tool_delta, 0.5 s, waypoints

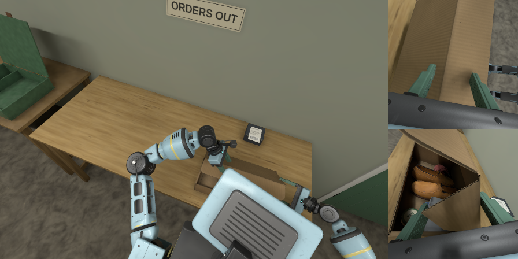R 467 874 323, -69 38 62, 28 -65 71, 87. L 201 789 393, 53 82 -22, -36 -2 -93, 61. Base. Camera 1071, 5 79 61, 100 -6 0

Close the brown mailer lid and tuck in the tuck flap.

R501499500501500501497 L484480521502499501499 B500500500
